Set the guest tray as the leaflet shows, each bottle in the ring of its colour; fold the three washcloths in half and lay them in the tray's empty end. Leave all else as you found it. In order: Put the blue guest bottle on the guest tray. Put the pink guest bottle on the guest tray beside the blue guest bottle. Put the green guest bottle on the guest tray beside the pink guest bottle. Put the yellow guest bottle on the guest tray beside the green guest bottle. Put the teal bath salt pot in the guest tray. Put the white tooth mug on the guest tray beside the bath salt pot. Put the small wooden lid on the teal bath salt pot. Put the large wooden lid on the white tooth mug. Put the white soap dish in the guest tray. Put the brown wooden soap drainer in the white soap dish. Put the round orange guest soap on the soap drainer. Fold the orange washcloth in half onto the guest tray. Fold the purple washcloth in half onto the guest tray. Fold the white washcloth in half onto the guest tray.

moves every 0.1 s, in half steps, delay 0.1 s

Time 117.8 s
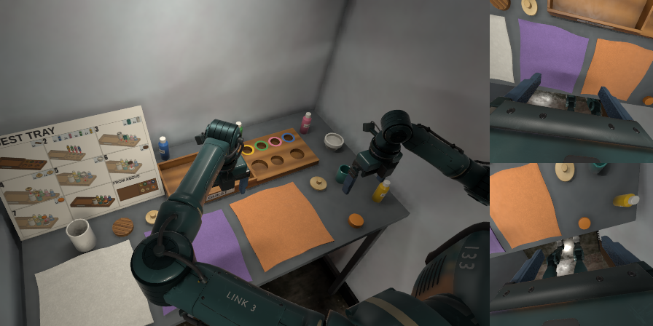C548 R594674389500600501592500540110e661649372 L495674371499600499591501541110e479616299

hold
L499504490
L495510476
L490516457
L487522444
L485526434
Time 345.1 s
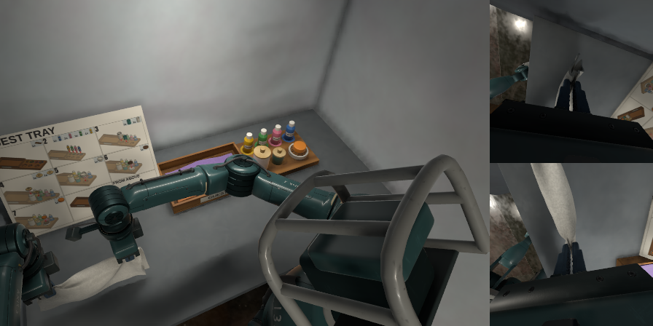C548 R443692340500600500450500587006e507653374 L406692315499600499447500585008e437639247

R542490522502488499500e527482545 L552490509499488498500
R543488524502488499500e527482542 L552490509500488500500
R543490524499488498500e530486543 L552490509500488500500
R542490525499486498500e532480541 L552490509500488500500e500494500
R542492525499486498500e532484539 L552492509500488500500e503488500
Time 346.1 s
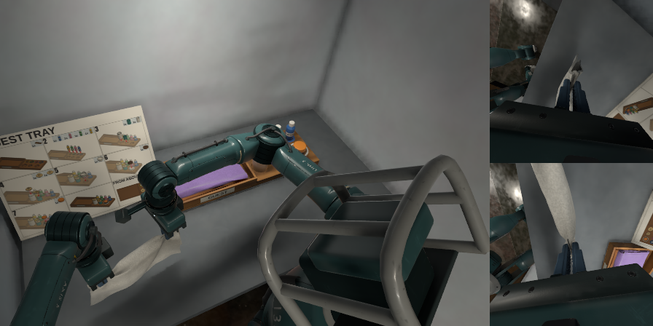C548 R464687352499600500433499574006e523646395 L432687320499600499431500572008e438634246

R542488522499488498500e537490529 L552488509500488500500
R543492524500488497500e534496526 L552492509499488498500
R542490525502488499500 L552492509499488498500
R540490524500486500500 L552490509500488500500
R540490524499486498500 L552490509500488500500
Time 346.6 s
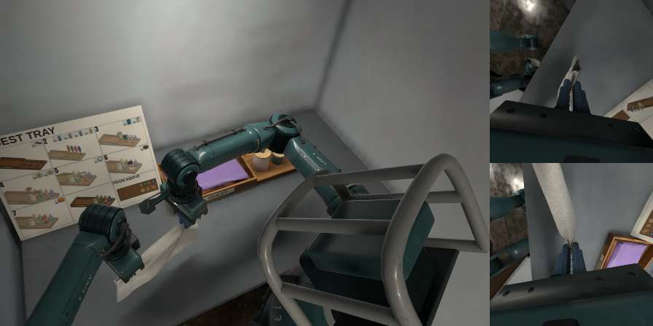C548 R475684358500600501425499566006e533644403 L445684322499600499424500565008e438631249

R540490524499488498500 L552490509502488499500
R536490522500488500500e539484519 L548492507502488499500
R534492519500490500500e541474518 L540492508500490500500
R524492514500492500500e531480513 L531494506499492498500
R518494509500494500500 L521496503
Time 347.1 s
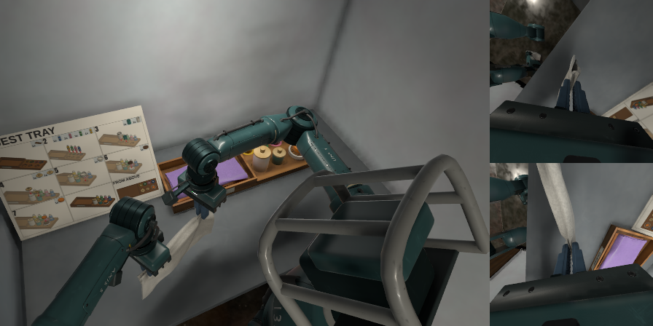C548 R486681364499600500418500558006e543641409 L459682325499600499417500556008e440628253

R509498505 L510500500
hold
L500500500
hold
hold
hold
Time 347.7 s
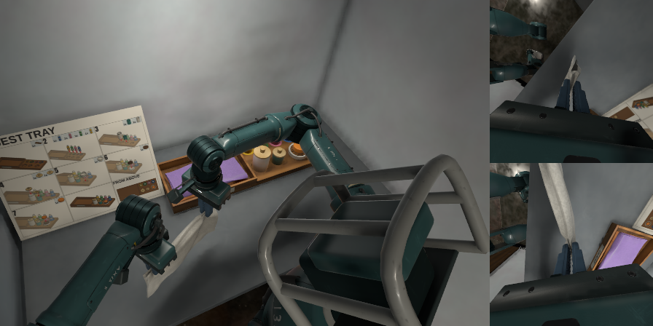C548 R487681365499600500417499556006e546640410 L461682325500600499417500555008e440628254

hold
L500500500498498501500
hold
B501500497
B504500488
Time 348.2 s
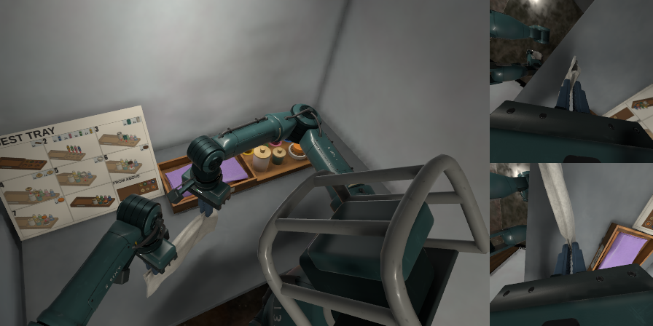C548 R487681365499600500417499556006e546640410 L461682326499600499416500555008e440627255

B508501473
B512501458
L500500500500500500500 B516501445
L500500500 B518501436
B520501429
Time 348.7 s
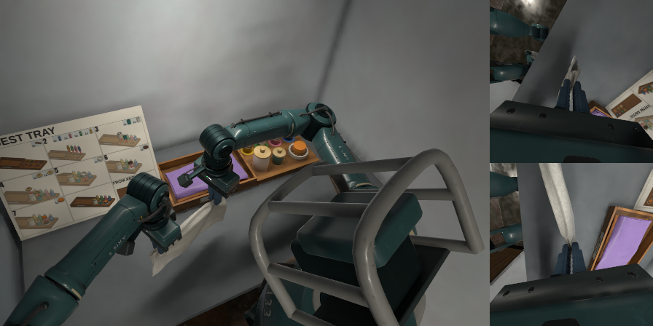C548 R493681374499600500424499565006e556640412 L462681338499600499423500563008e433627270

B521501425
B522500424
B521500428
B519501435
B516501445
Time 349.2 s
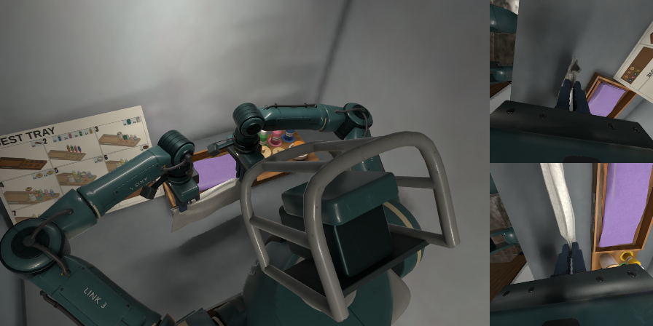C548 R511681396499600500445499584006e581640414 L472682370499600499444500583008e425627309

B512501457
R500500500 B508500471
L500500500500502500505 B504500486
hold
hold
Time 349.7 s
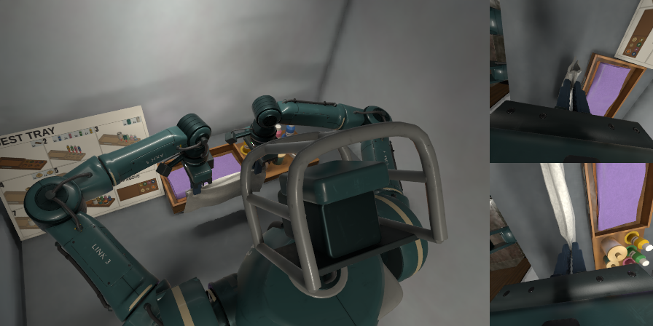C548 R521681403499600500456499590006e594640413 L478682382499600499454500589007e425627330

hold
hold
hold
hold
hold
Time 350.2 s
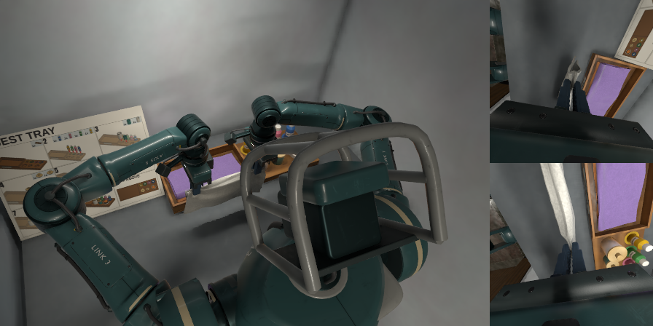C548 R520681403499600500455499589006e593640413 L478682381499600499454500589007e425628330

hold
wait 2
R496500509502500501500 L496500509502500501500
R490502520504500501500 L490500520504500501500
R486502531506502502500 L486502531506502502500
R483502539506502502500 L481502538505502504500
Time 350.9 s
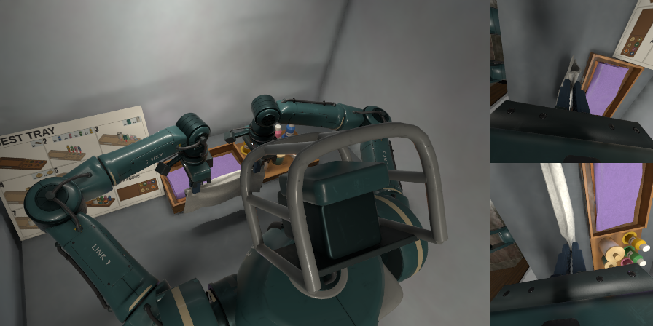C548 R520681405499600502455498589006e593640413 L477682383498600500454499589007e425628330

R481502544507500503500 L480502542507500505500
R479502545509500505500 L479502545507500503500
R479502545509500505500 L479502545509502504500
R479502545509500504500 L479502545509502505500
R480502546509502504500 L479502545509500505500
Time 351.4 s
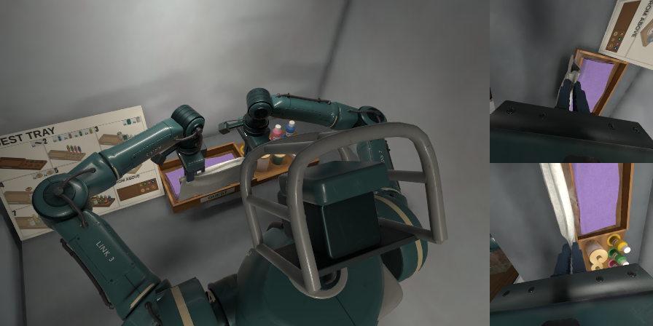C548 R514682416496600507456492589006e590641413 L472682394496600506455493589007e427629333

R480502548509502504500 L478502547507500503500
R480502548509500505500 L478502547507500503500
R478502547509500505500 L479502545509500504500
R480502546509500504500e487494499 L479502545509500504500
R480502546507500503500 L479500545509500505500
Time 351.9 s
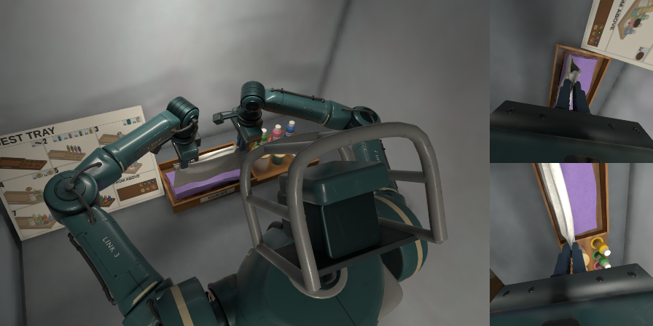C548 R510682427493599514456485589006e586642413 L466683405493599512455486588007e429630336

R479500545509500504500 L479502545509500505500
R479502545509502505500 L479502545509502505500
R480502546509500505500 L479502545507502503500
R480502548509500504500 L479500545509500504500
R480504548511500504500 L478502547511500504500
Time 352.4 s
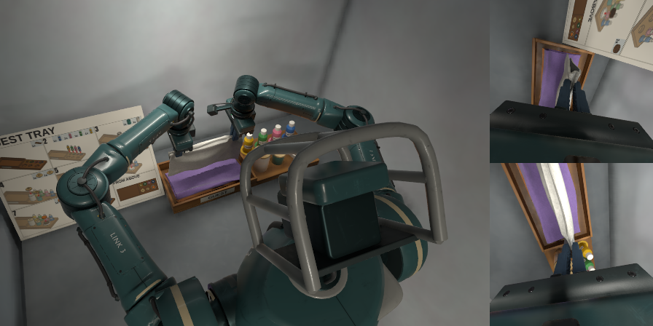C548 R504683440490597521457477587006e581641413 L460683418489598519457478587007e433632340

R479508545511500504500 L479506545511500506500
R482516542509500505500 L480516542509500505500
R483522539507502505500 L482524536507500505500
R487528529507500503500 L485528529507500503500
R490528522507500503500 L490528522507500503500
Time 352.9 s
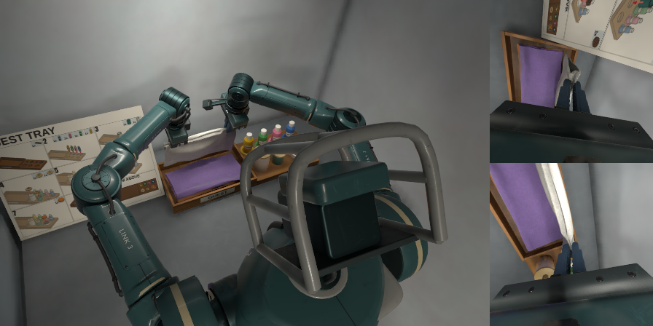C548 R498686451486595528458469585006e576643413 L455686429486595526458470585007e437635344

R493524512506500502500 L492524514
R496516509 L495516509
R498508506502500501500 L496508505502500501500
Re500494500 L499504502
hold
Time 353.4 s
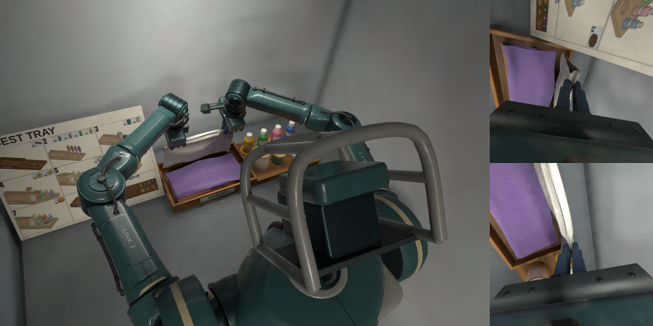C548 R497691455485594531458466584006e575646413 L453692433485594530458467584007e438638346

hold
hold
hold
hold
R500500500
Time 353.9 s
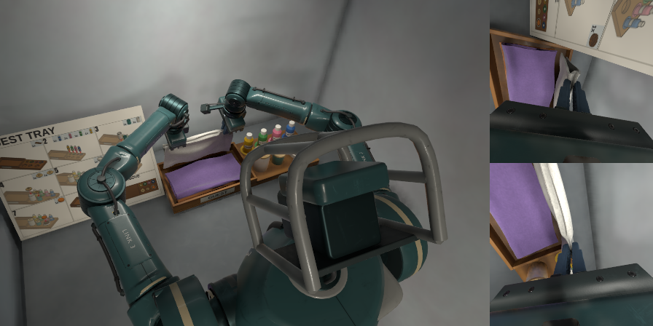C548 R497691455485594531458466584006e575645413 L453692433484594530458466584007e438638346

hold
hold
R501504498 L501502498
R502508494502500501500 L502508494
R505512491 L504514491
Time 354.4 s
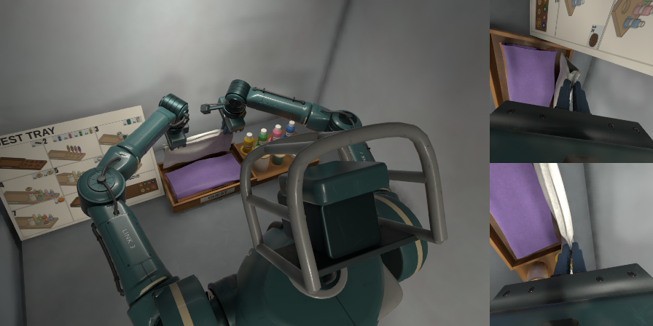C548 R497692454485594531458466584006e575645413 L453692433484594530458466584007e438638345

R507516488 L506516485
R509516482 L507514481501500503500
R510514478 L510512478
R512512479 L510510478e489492489
R512512479 L510510478
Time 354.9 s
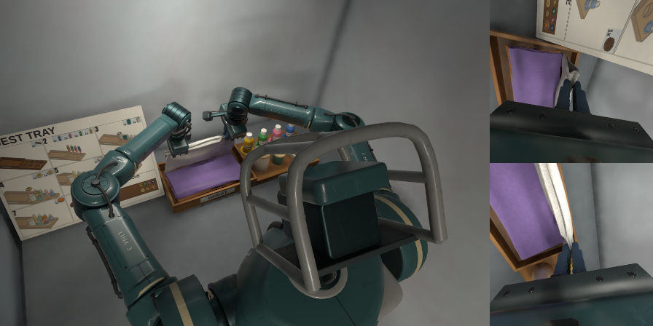C548 R498695450485594532458465584006e579647413 L455696429483594530458466584007e435639343

R512512479 L510512478
R510512478502500501500 L510514478502500501500
R510514478 L510516478
R510516480501500503500 L510516478502500501500
R510516480502500501500 L510516480
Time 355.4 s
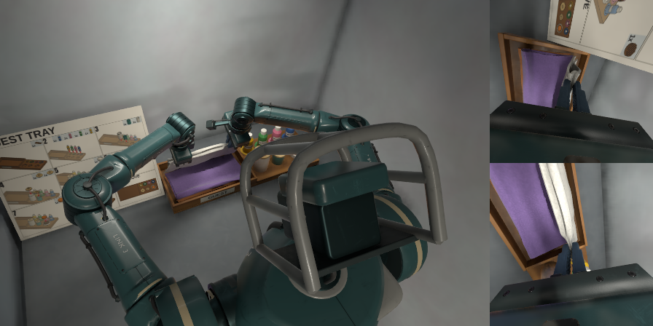C548 R501698445484593532459464584006e583649413 L458699423483594531458465584007e432638341

R510516480504500501500 L508516479502500501500
R510516480 L508516479
R510516480 L510516480502500501500
R511518483502500501500 L509516482
R509518482 L509518482501500503500
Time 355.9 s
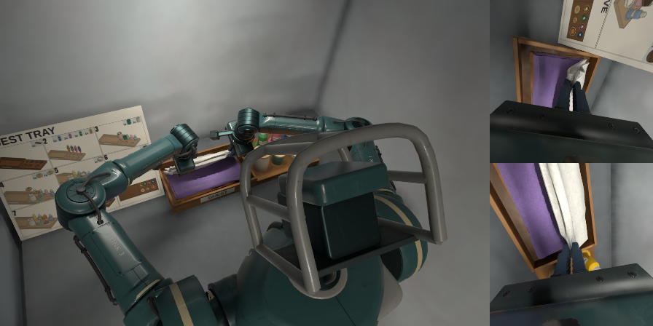C548 R503702440483593534459462583006e587651413 L460703418483593532459464583007e429639339

R509518482502500501500 L509518482503500503500
R509518482 L509520482
R509520482502500501500e509502499 L509518482
R509520482502500501500 L509520482502500501500
R508520484 L506520483
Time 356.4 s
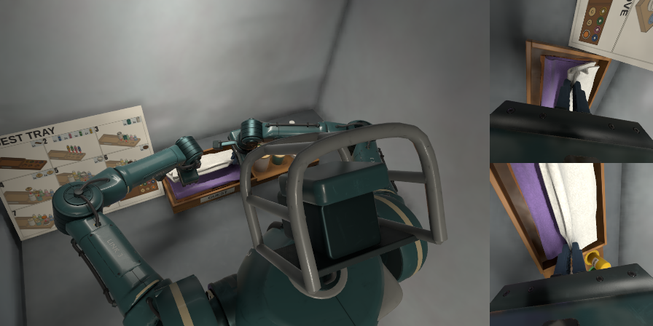C548 R506708435483592535459461582006e590653413 L463708413482592534459462583007e428640337

R508522484 L506522483
R507520488 L506520485
R506518489502500501500 L506518489
R505514491 L505514493
R505512493 L503512493
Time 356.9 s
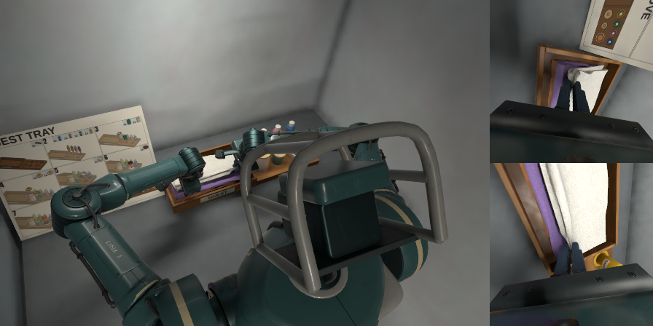C548 R508713431482592536459460582006e592655413 L465713409482592534459461583007e427642337

hold
hold
L500500500
R500500500
R500500500500500500522 L500500500500498500521
hold
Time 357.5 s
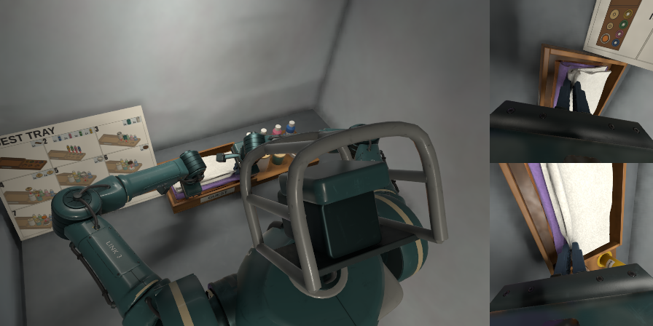C548 R508714430482592536459460582006e593656413 L465715408482592534459461583007e427643337

hold
hold
hold
hold
R501500498494500498500 L501500498494502498500
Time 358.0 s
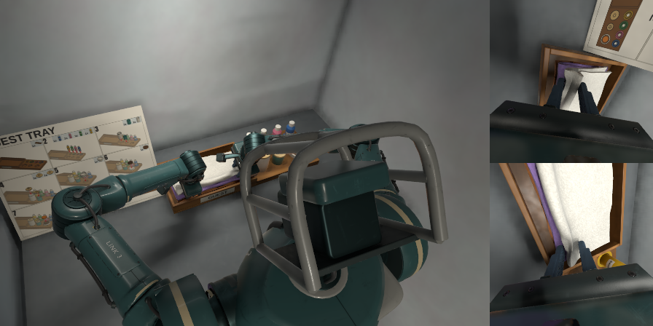C548 R508714430482592536459460582028e593656413 L465715408481592534458461582028e427643337

R501500496488500493500 L501500496489502496500
R502498494482500491500 L502500494482500491500
R502498490476500489500 L505500491476500489500
R506498489473500487500 L506500489473500487500
R505498487473500487500 L507498488473500486500
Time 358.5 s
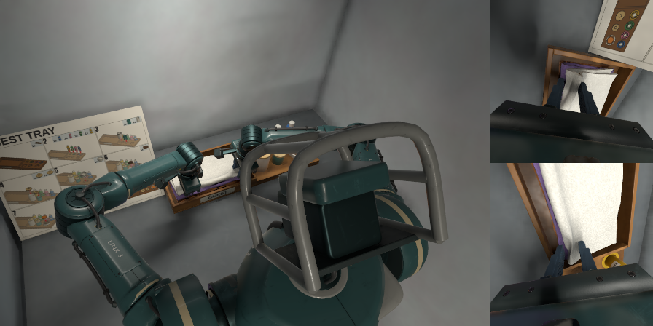C548 R509714429488596524457473586028e590656413 L466715407487596523457474586028e428643338

R510498480476500489500 L510498480477500487500
R513498473480500490500 L513498473482500491500
R517498468484500492500 L517498468485500494500
R517498466488500493500 L517498466487500495500
R517492468493500495500e506494500 L515492467491500496500
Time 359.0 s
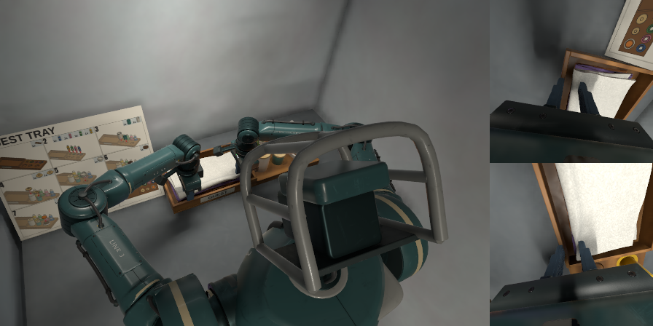C548 R512714422498600503456496590028e588656413 L469714400497600503456496590028e429645339

R513486471496500499500e513486501 L513484471495500496500
R513478473498500499500 L512478475
R514476475 L511476476
R511474476 L513474477e495478492
R510476478 L513476477
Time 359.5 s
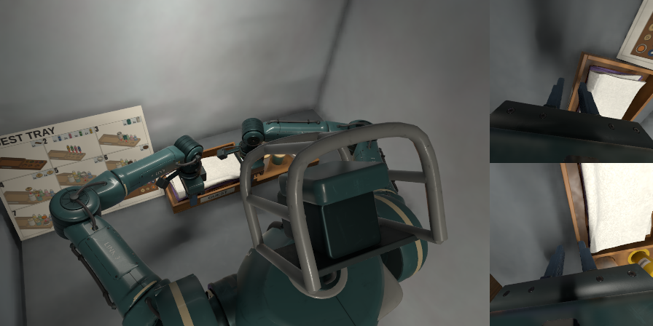C548 R516709415499600501456499590028e591653413 L473709393499600500456500590028e427643337

R510474478 L511476476
R511474476 L511476476
R511474476 L510472478
R510474478 L510472478
R510472480 L510474478
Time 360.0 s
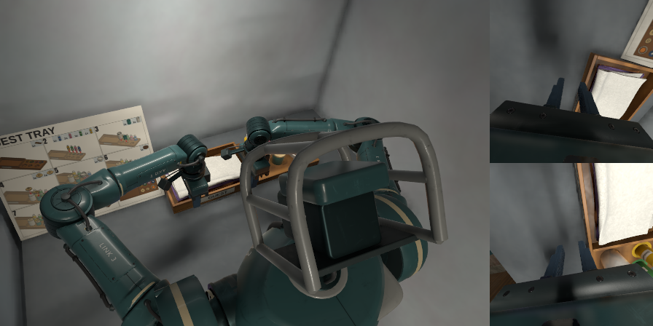C548 R519702409499600501456499590028e593650413 L476702387499600500455500590028e425638334

R510472480 L510474478
R512474479 L510472480
R510474478 L510472480
R510472478 L510474478
R510472478 L510474478
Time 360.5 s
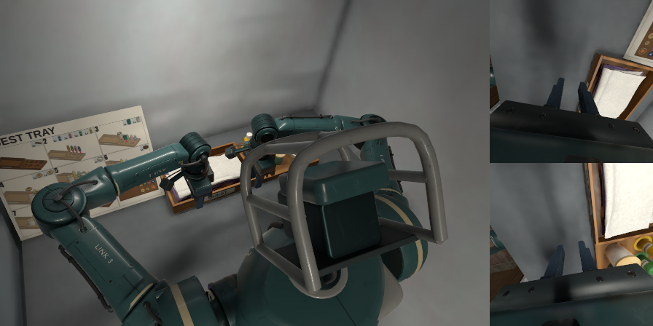C548 R521696404499600501456499590028e595647413 L478696383499600500456500590028e424634332

R510474478 L510472478
R510474480 L510472478
R509474482 L509476482
R508478484 L508480484
R507484488 L507484488
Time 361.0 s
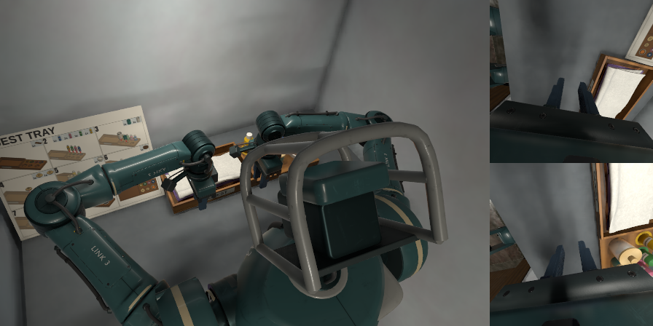C548 R524689399499600501456499590028e597644412 L481689377499600500456500590028e424631330

R504490491 L504488491
R502494494
hold
hold
hold
R500502500500500500540 L502500501500500500540
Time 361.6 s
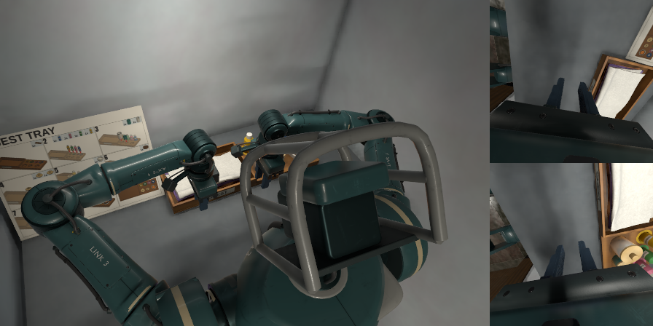C548 R525686396499600501456499590028e597643412 L482687375499600500455500590028e424629329

R500502500500500500540 L502500501500500500540
R500500500500500500540 L500500500500500500540
R500500500500500500540 L500500500500500500540
R500500500500500500540 L500500500500500500540
R500500500500500500540 L500500500500500500540
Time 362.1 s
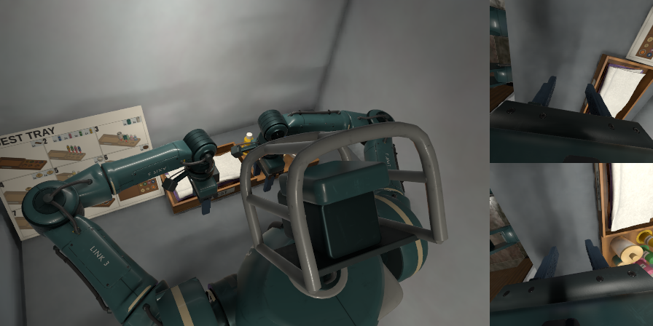C548 R525686397499600501456499590056e597643412 L482687375499600500455500590061e424629329

R500500500500500500540 L500500500500500500540
R500500500500500500536
hold
hold
hold
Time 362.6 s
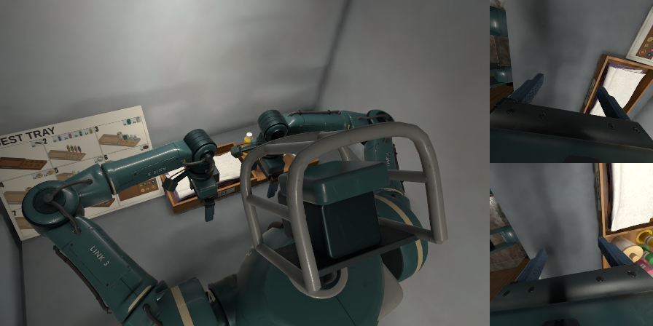C548 R525686397499600501456499590101e597643412 L482687375499600500456500590106e424629329

hold
hold
hold
hold
hold
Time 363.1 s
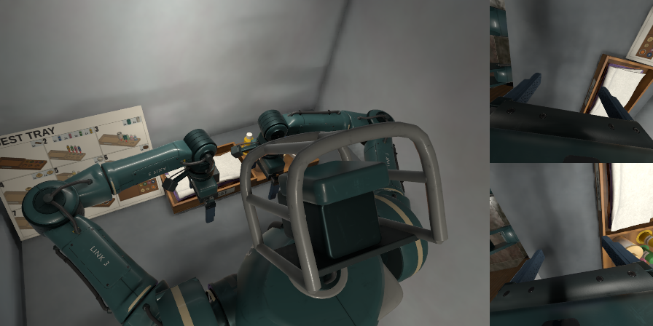C548 R525686397499600501456499590110e597643412 L482687375499600500456500590110e424629329

hold
hold
hold
hold
hold
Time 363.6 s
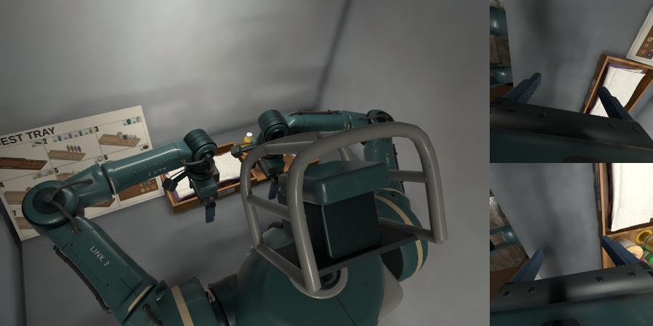C548 R525686397499600501456499590110e597643412 L482687375499600500456500590110e424629329

done
